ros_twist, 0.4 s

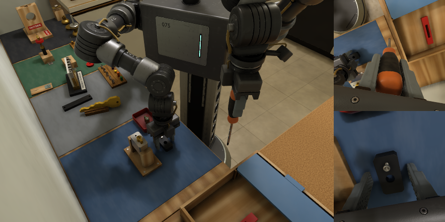R 427 67 922, 0 0 -100, -89 45 0, 56. L 470 302 1250, 0 0 -100, 89 46 0, 29. Base. Camera 920 370 1689, -60 -35 -72, -46 89 -4

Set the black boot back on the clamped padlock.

right_twist: {linear: {x: 0.002, y: 0.000, z: -0.008}, angular: {x: 0.00, y: 0.00, z: 0.00}}
right_gripper: {position: 0.056}
left_twist: {linear: {x: 0.000, y: 0.000, z: 0.000}, angular: {x: 0.00, y: 0.00, z: 0.00}}
left_gripper: {position: 0.000}
cmd_vel: {linear: {x: 0.000, y: 0.000}, angular: {z: 0.000}}
